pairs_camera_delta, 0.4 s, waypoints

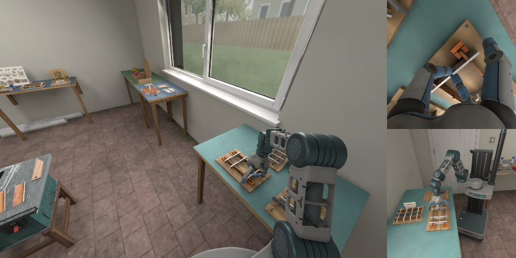R 354 261 803, 0 82 58, -55 -48 68, 4, tips 0 -11 156, 97 0 156, 0 11 157, -98 0 155. Base. Camera 712, 0 -82 -57

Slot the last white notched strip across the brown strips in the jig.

position x=+0 y=-1 z=-1 grip=+5 thumb thumb_x=+0 thumb_y=-2 thumb_z=+1 index index_x=+17 index_y=+0 index_z=-10 middle middle_x=+0 middle_y=+3 middle_z=+0 ring ring_x=-15 ring_y=+0 ring_z=-9 | base forward=+0 left=+0 turn_left=+0.0
